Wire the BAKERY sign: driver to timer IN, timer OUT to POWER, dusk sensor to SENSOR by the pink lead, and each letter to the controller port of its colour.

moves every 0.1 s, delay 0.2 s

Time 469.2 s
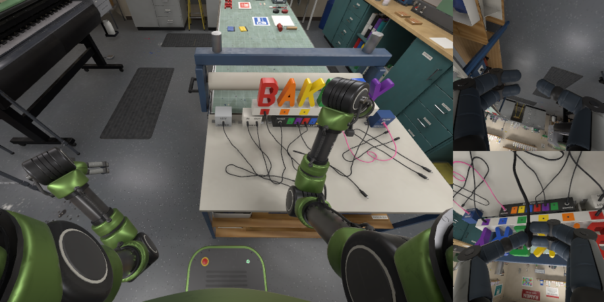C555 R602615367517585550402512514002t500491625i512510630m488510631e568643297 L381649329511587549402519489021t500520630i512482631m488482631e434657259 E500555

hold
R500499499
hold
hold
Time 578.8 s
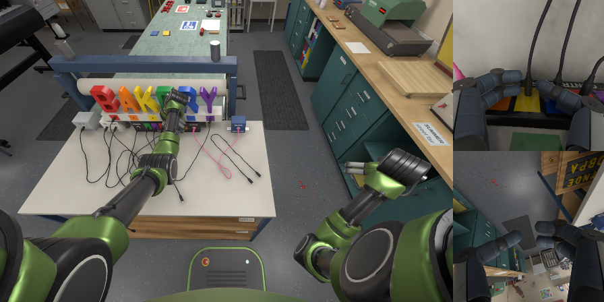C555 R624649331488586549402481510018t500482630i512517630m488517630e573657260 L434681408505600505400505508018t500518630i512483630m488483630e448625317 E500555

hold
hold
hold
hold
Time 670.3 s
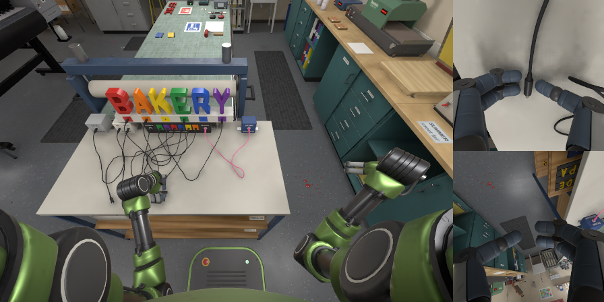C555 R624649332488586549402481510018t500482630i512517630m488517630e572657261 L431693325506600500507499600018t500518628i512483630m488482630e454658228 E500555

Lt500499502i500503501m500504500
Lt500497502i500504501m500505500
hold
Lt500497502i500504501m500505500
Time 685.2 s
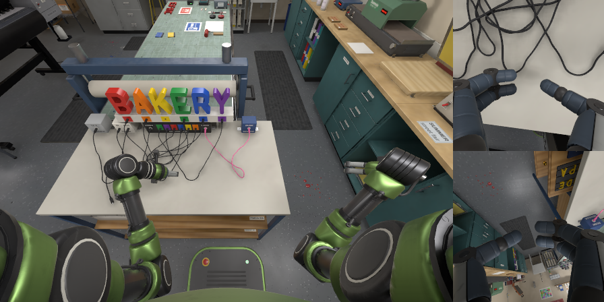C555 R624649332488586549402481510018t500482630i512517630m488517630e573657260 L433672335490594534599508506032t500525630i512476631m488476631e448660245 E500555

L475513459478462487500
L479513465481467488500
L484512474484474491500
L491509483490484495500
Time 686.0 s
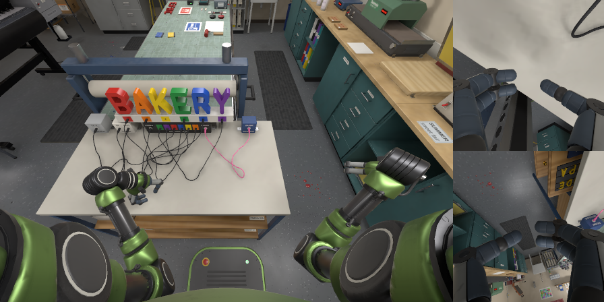C555 R624649332488586549402481510018t500482630i512517630m488517630e573657260 L422680316503600497579499562032t500525630i512476631m488476631e450660242 E500555

hold
L500500499
B500507500
B500519500
B500534500
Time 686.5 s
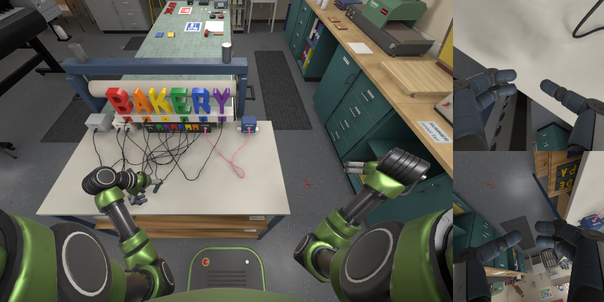C555 R624649332488586549402481510018t500482630i512517630m488517630e573657260 L422679316504600496578499562032t500525630i512476631m488476631e450660242 E500555

B500547500
B500557500
B500562501
B500562501
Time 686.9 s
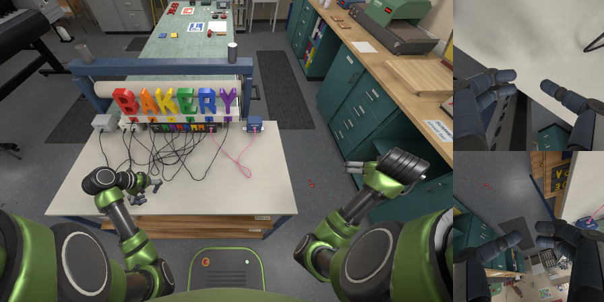C555 R623649332488586549402481510018t500482630i512517630m488517630e570658260 L421679316503600496578500562032t500525630i512476631m488476631e448660242 E500555

B500558500
B500551500
B500540500
B500527500
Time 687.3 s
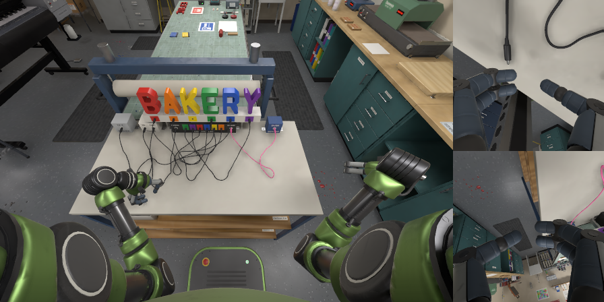C555 R625648332488587549402481510018t500482630i512517630m488517630e574657260 L423680316504600496578499562032t500525630i512476631m488476631e451660242 E500555

B500512500
hold
hold
hold
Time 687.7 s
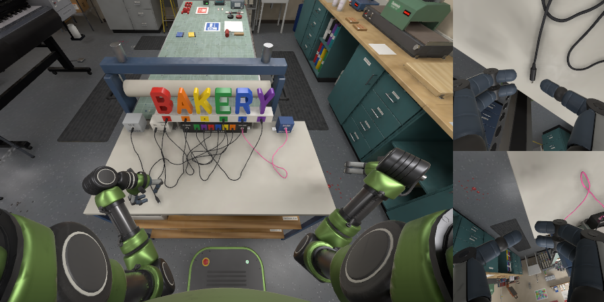C555 R626648331489587549402482510018t500482630i512517630m488517630e575657260 L424680316504600496578499562032t500525630i512476631m488476631e453660242 E500555

hold
hold
hold
hold
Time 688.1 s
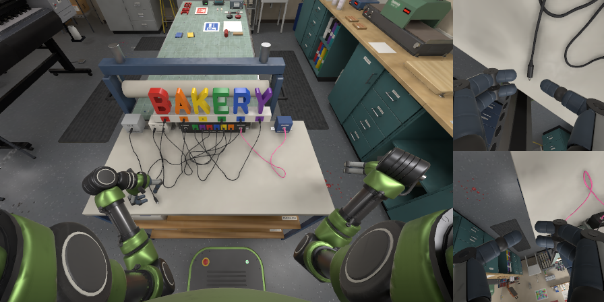C555 R624649332488586549402481510018t500482630i512517630m488517630e572657260 L422679316504600496578499562032t500525630i512476631m488476631e449660242 E500555

hold
hold
hold
hold
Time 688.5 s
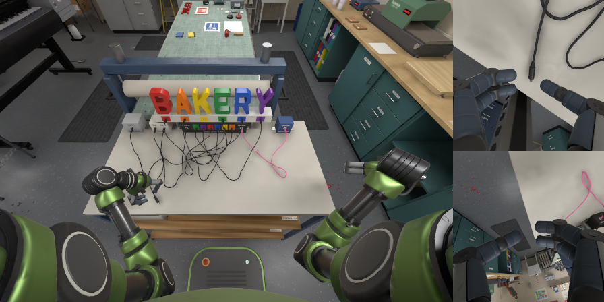C555 R624649332488586549402481510018t500482630i512517630m488517630e573657260 L422680316504600496578499562032t500525630i512476631m488476631e450660242 E500555

L503510499500499500500t500496500i500503500m500504500
L506520499499499500500t500495500i500505500m500506500
L507529499499498500500t500495500i500505500
L506531499t500498499i500501500m500502499
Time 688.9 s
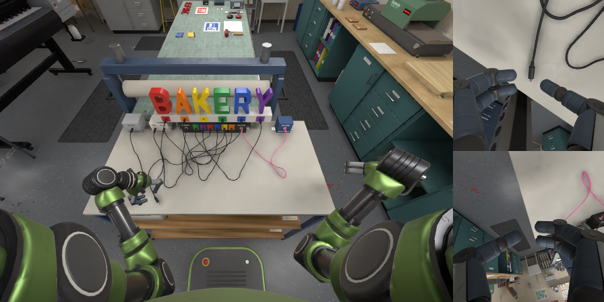C555 R624649332488586549402481510018t500482630i512517630m488517630e573657260 L422680316504600496578499562031t500524630i512476631m488477631e450660241 E500555

L504527499t500495498i500504499m500504498
L502520499t500499500i500502500m500500499
L500514499
L500510498m500499501
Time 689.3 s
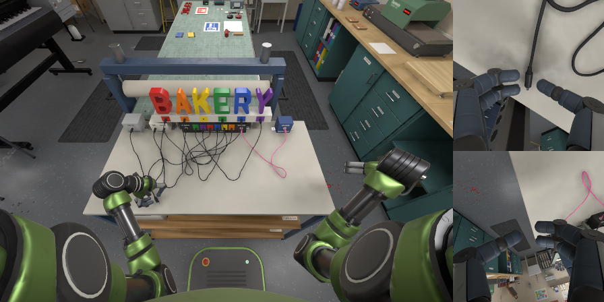C555 R624649332488586549402481510018t500482630i512517630m488517630e573657260 L424689316504600495577500564021t500519629i512480630m488482630e453659238 E500555

L500507498
L500507498
L500507498
Lt500502502
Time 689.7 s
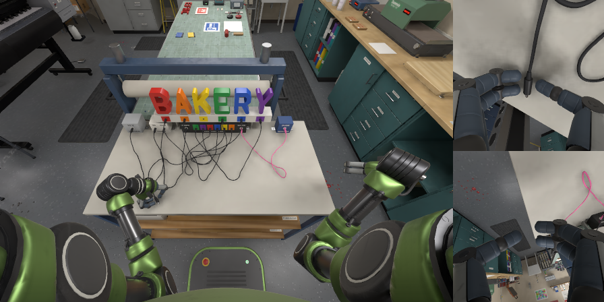C555 R624649332488586549402481510018t500482630i512517630m488517630e573657260 L425692316504600496577500564019t500518628i512482630m488482631e453659237 E500555

Li500499501
Lt500503503
hold
Lt500503504i500499502
Lt500504504
hold
Lt500499503i500503501m500504500
Lt500497502i500504501m500505500
Li500504501m500505500
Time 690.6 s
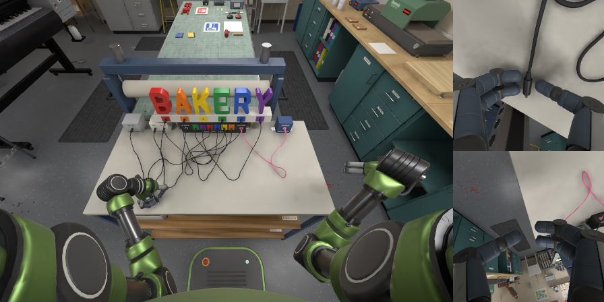C555 R624649332488586549402481510018t500482630i512517630m488517630e572657261 L424693316504600497577499564018t500518628i512483630m488482631e453659237 E500555

Lt500497502i500504501m500505500
Lt500497502i500504501m500505500
Lt500497502i500504501m500505500
Lt500502502i500501501m500500499
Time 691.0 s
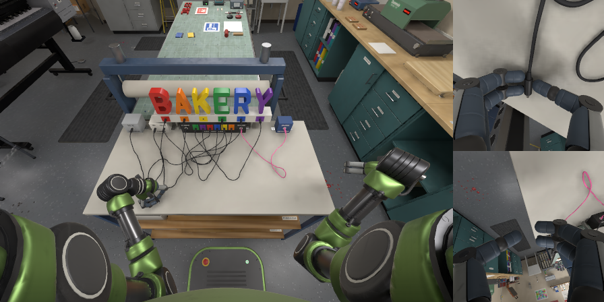C555 R624649332488586549402481510018t500482630i512517630m488517630e572657261 L425693316504600497577499564010t500514628i512487630m488487631e453659236 E500555

Lt500499500i500501500m500502499
Lt500497499i500502499m500504498
Lt500495498i500503498m500505497
hold
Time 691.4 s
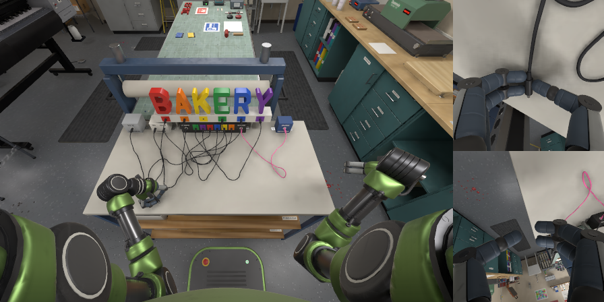C555 R624649332488586549402481510018t500482630i512517630m488517630e572657261 L425693316504600497577499564007t500513628i512489630m488489631e453659237 E500555

Li500503499
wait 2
L499503498t500497500i500502500m500504499
L499500499t500498500m500503499
L499498499
L499496499t500499500i500501500
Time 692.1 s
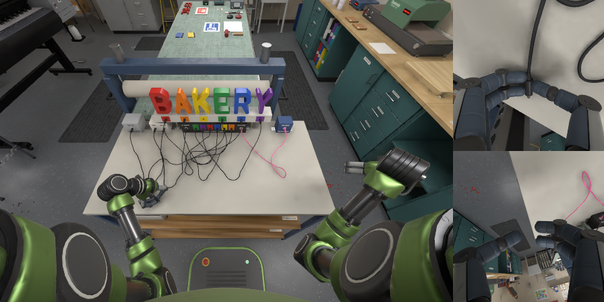C555 R624649332488586549402481510018t500482630i512517630m488517630e572657261 L425693316503600496577500564005t500512627i512489629m488490630e453659236 E500555

L499496500t500499500i500501500
Lm500502499
Lt500498500
hold
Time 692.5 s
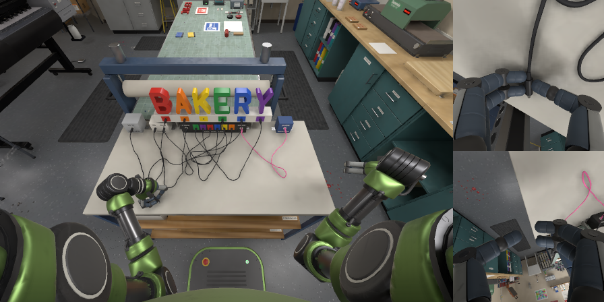C555 R624648332488586549402481510018t500482630i512517630m488517630e573657260 L425692316504600495577500564006t500513628i512489630m488489630e453659237 E500555

hold
hold
hold
hold
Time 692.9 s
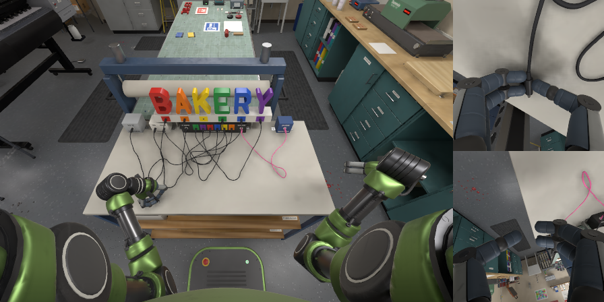C555 R624649332488586549402481510018t500482630i512517630m488517630e573657260 L425692316504600495577500564007t500513628i512489630m488489630e453659237 E500555

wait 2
Lt500492495i500506497m500506497
Lt500485490i500511494m500512494
Lt500480484i500516490m500517490
Li500516490m500517489
Lt500483487i500517490m500518489
hold
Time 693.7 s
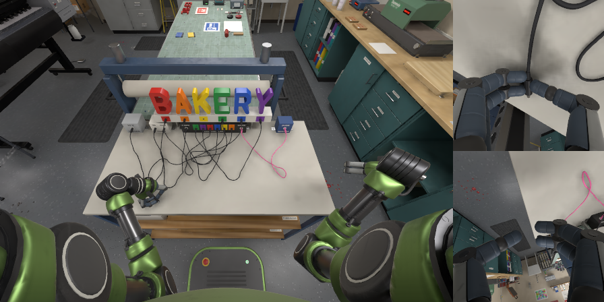C555 R624649332488586549402481510018t500482630i512517630m488517630e573657260 L425692316504600495577500564003t500509626i512489630m488490630e453659237 E500555

hold
L500496499
L500492499
L500486499
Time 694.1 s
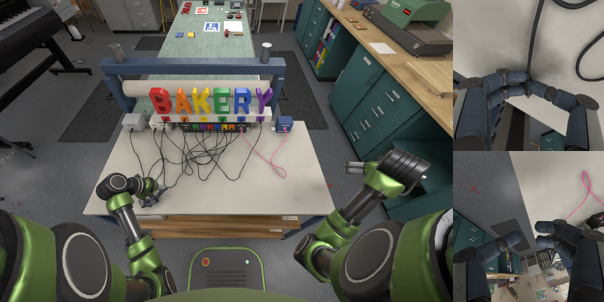C555 R624649332488586549402481510018t500482630i512517630m488517630e573657260 L425692316504600495577500564002t500509625i512490630m488490631e453659237 E500555

L500480500500501500500
L502471503502506501500
L506463509505512503500
L512460517512521506500
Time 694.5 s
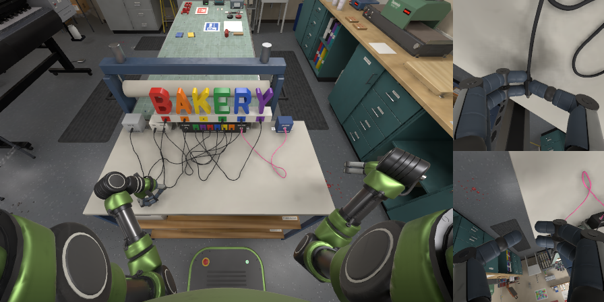C555 R624649332488586549402481510018t500482630i512517630m488517630e573657260 L425688316504600496577500564002t500509625i512490630m488490631e453659238 E500555

L518462525519528509500
L522467531523534511500
L524473535525536512500
L525478537525538513500
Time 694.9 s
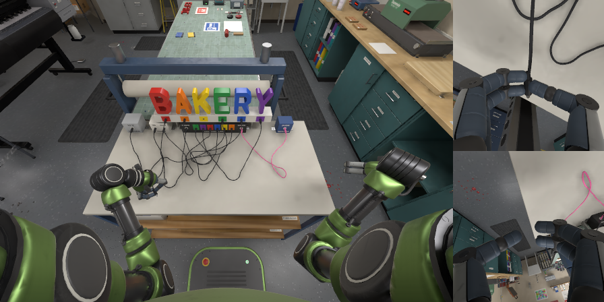C555 R624649332488586549402481510018t500482630i512517630m488517630e573657260 L428677321498600505588499548002t500509625i512490630m488490631e450660241 E500555

L525483537525538514500
L524486536524538516500
L523488535523537517500
L522490533522537519500
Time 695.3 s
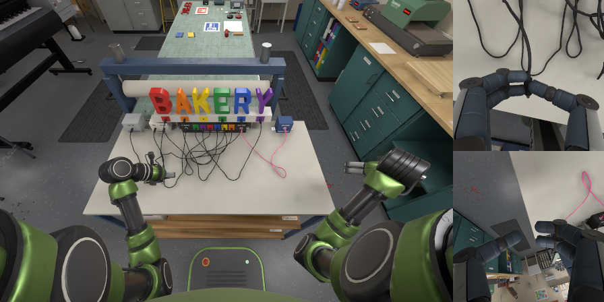C555 R624649332488586549402481510018t500482630i512517630m488517630e573657260 L435669333492594534599505510002t500509625i512490630m488490631e449660243 E500555

L521492532521537521500
L519493530520536524500
L518494529518535526500
L517495527517535527500
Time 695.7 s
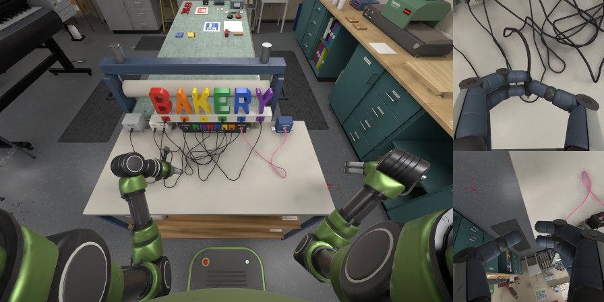C555 R624649332488586549402481510018t500482630i512517630m488517630e573657260 L442666345493581558593527474002t500509625i512490630m488490631e448660245 E500555

L516496526515535528500
L515497524513535529500
L514497524512534531500
L514497523510534532500
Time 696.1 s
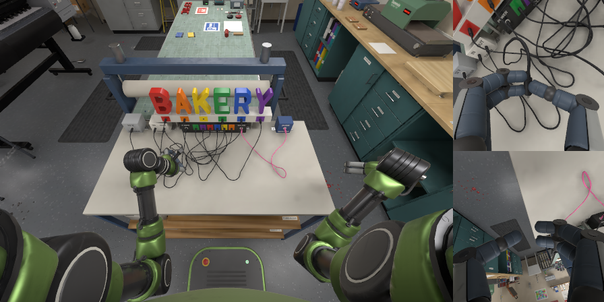C555 R624649331488586549402481510018t500482630i512517630m488517630e573657260 L447664354497567574565558451002t500509625i512490630m488490631e448660248 E500555

L513497523509534532500
L513497522506534532500
L513497523504535532500
L513497524502535532500
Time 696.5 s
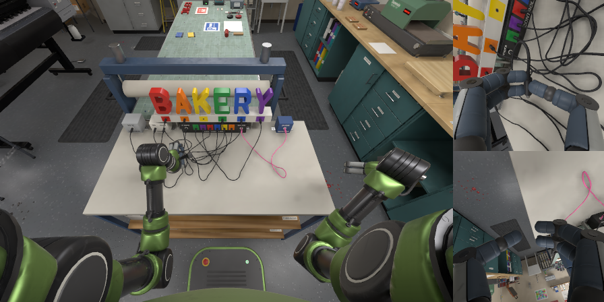C555 R624649331488586549402481510018t500482630i512517630m488517630e573657260 L452663363505558581521579442002t500509625i512490630m488490631e448659252 E500555

L513497525499535532500
L514497526496535531500
L515497527493536530500
L515497529491536529500
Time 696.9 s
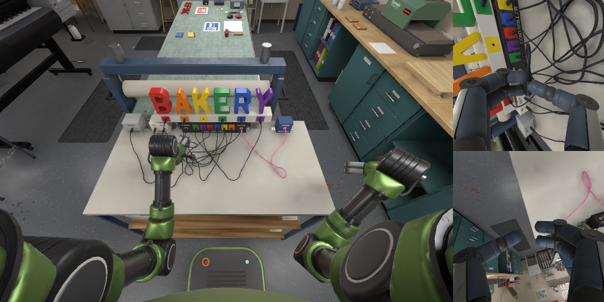C555 R624649331488586549402481510018t500482630i512517630m488517630e573657260 L456662370516559579471579446002t500509625i512490630m488490631e449658261 E500555

L516498531488537527500
L517498533485537525500
L518499536481537522500
L519500539477535519500
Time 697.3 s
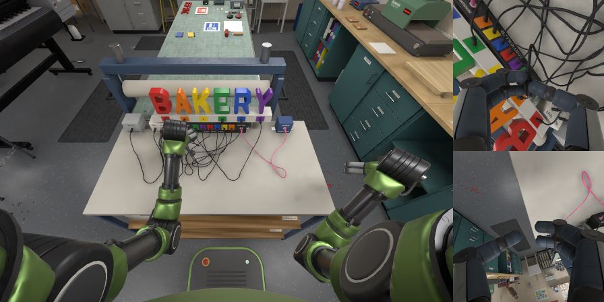C555 R624649331488586549402481510018t500482630i512517630m488517630e573657260 L461662379523572565430559460002t500509625i512490630m488490631e452654275 E500555

L519501540474534516500
L517502538471529512500
L514503534470523509500
L511504529475519506500
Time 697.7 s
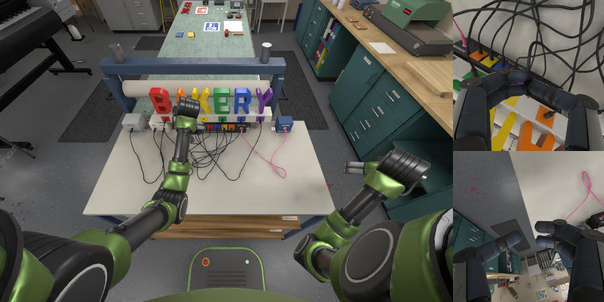C555 R624649331488586549402481510018t500482630i512517630m488517630e573657260 L467663391526590536408534482002t500509625i512490630m488490631e457643297 E500555

L509506525483517504500
L506507519492514502500
L503505511497509501500
hold
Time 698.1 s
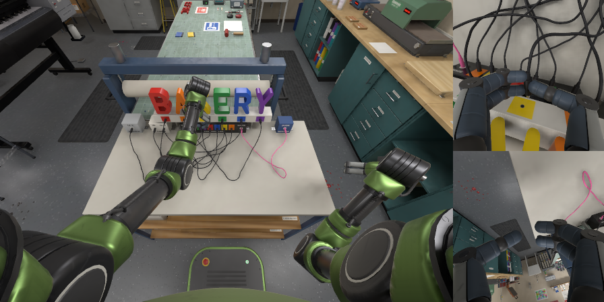C555 R624649331488587549402481510018t500482630i512517630m488517630e572657259 L471664401523597503403523497002t500509625i512490630m488490631e461624316 E500555

hold
hold
hold
hold
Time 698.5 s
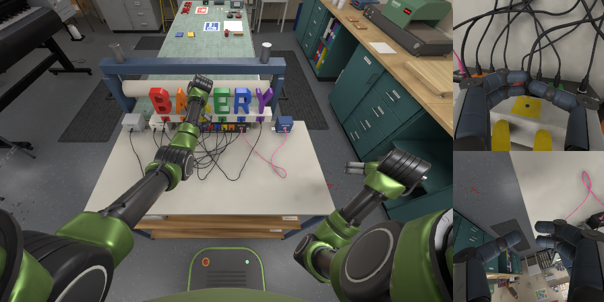C555 R624649331488586549402481510018t500482630i512517630m488517630e572657260 L472666404522598498403522505002t500509625i512490630m488490631e462619320 E500555

hold
hold
hold
hold
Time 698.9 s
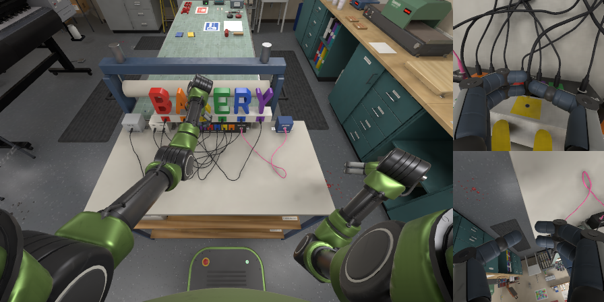C555 R624649331488586549402481510018t500482630i512517630m488517630e572657260 L472666404522598498403522504002t500509625i512490630m488490631e462619320 E500555

hold
L499499501502501500500
L499499502504502500500
L499500503505503500500
L499500503505504500500
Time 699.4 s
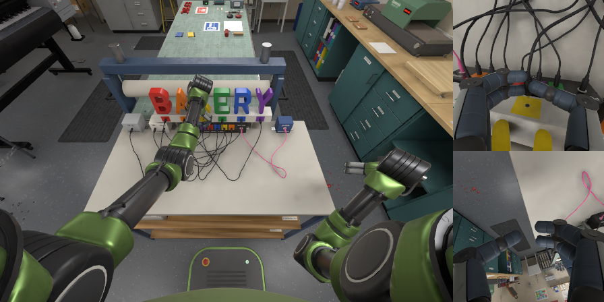C555 R624649331488586549402481510018t500482630i512517630m488517630e572657260 L472666404522598499403522505002t500509625i512490630m488490631e462619319 E500555

L498500505
L498499507
L499498508
L499499508
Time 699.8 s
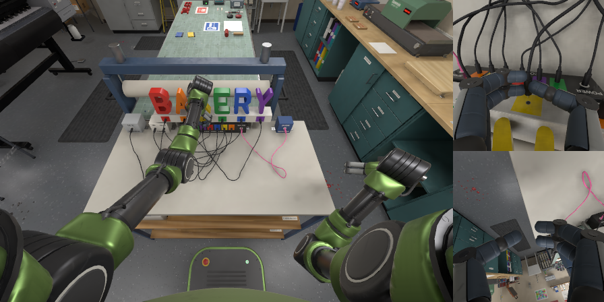C555 R624649331488586549402481510018t500482630i512517630m488517630e572657260 L472666406522598503403521510002t500509625i512490630m488490631e462621318 E500555

L499499508501500500500
L499498508
L499497508
L499497508
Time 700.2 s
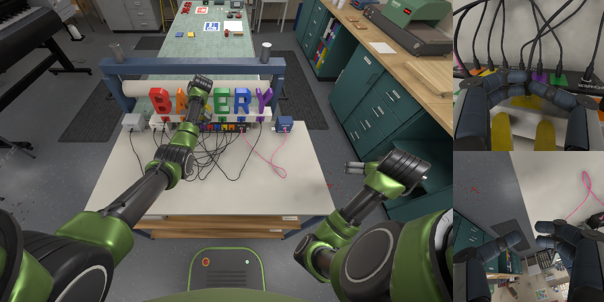C555 R624649331488586549402481510018t500482630i512517630m488517630e572657260 L472666409522598503403521510002t500509625i512490630m488490631e462618320 E500555

L499497507
hold
hold
hold
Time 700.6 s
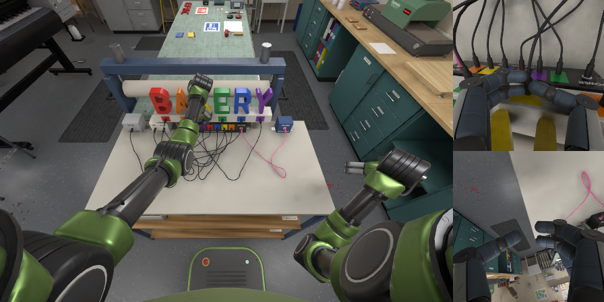C555 R624649331488586549402481510018t500482630i512517630m488517630e572657260 L472666411522598503403521510002t500509625i512490630m488490631e462616323 E500555

hold
L499498500
L499499498
Lt500489493i500511493m500513492
Lt500499500i500502498m500502497
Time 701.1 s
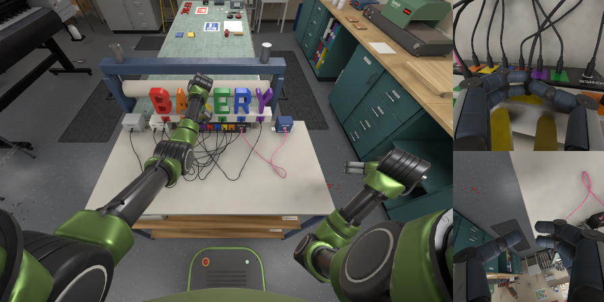C555 R624649331488586549402481510018t500482630i512517630m488517630e573657260 L472666411522598503403521510002t500509625i512490630m488490631e462616323 E500555

Lt500508504i500495500m500495499
Lt500509504i500494500m500494499
Lt500510504i500494500m500494500
Lt500505502
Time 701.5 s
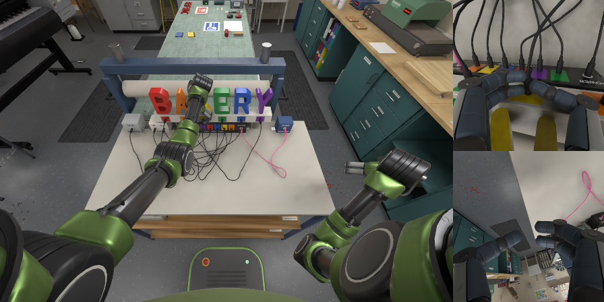C555 R624649331488586549402481510018t500482630i512517630m488517630e572657260 L472666410521598503403521510005t500510626i512488630m488488630e462616322 E500555

Lt500501500i500499500m500499500
Lt500499500
Lm500501500
hold
hold
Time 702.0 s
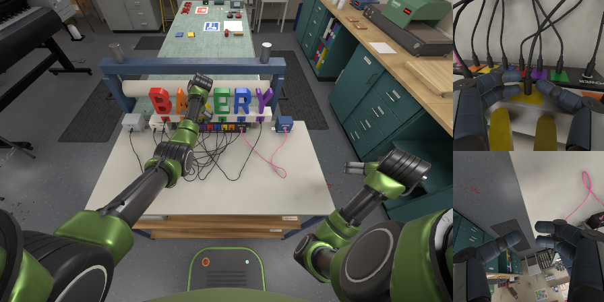C555 R624649331488586549402481510018t500482630i512517630m488517630e572657260 L472666410522598503403521510017t500518630i512483630m488483630e462616322 E500555

hold
hold
L499499498
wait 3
L497489495
L492480490
L480475477502498500500
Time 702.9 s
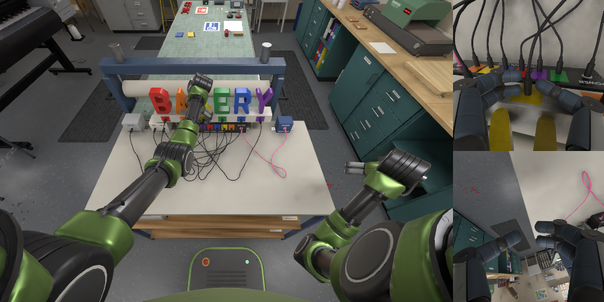C555 R624649331488586549402481510018t500482630i512517630m488517630e572657260 L472666410522598503403521510017t500518630i512483630m488484630e462617321 E500555

L466476463505496500500
L452480453507495500500
L443484448508494501500
L438487446509495501500
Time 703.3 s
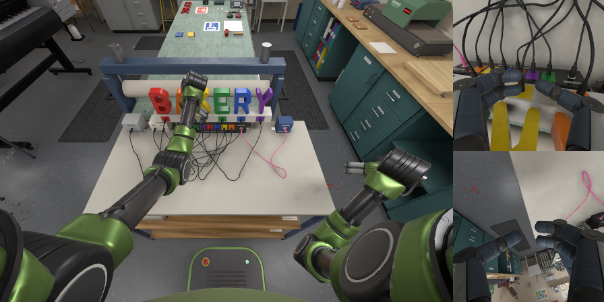C555 R624649331488586549402481510018t500482630i512517630m488517630e572657259 L466659403521597507403521508017t500518630i512483630m488484630e460623317 E500555

L436489445510495501500
L435491446510495501500
L435492446509495501500
L435493447508494501500
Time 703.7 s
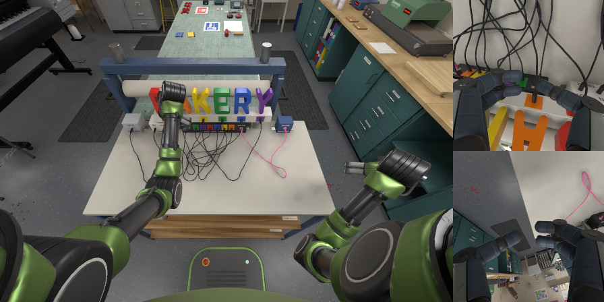C555 R624649331488586549402481510018t500482630i512517630m488517630e573657260 L447654387520596519402519505017t500518630i512483630m488484630e452639303 E500555

L435493447507494501500
L435493447506493501500
L436493447505493500500
L436494447506494500500
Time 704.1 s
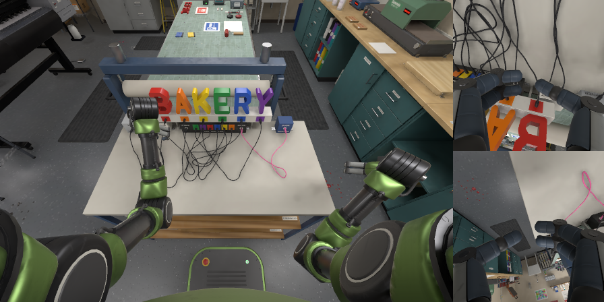C555 R624649331488586549402481510018t500482630i512517630m488517630e573657260 L427652371518594529402518500017t500518630i512483630m488484630e444648289 E500555

L437495446506494500500
L437495446507494501500
L438495445508494501500
L440495444508494501500
